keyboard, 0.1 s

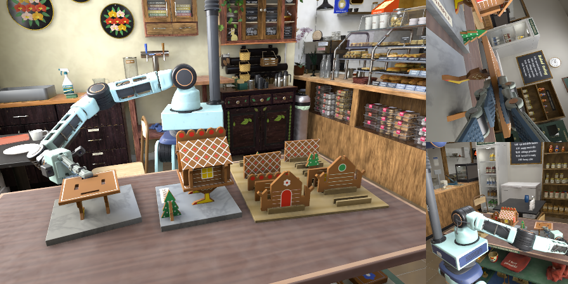R -370 326 713, 80 1 -60, 0 -100 -1, 7. Base. Camera 427, -1 31 95, 100 4 0

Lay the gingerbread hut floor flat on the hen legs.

> f2 x7
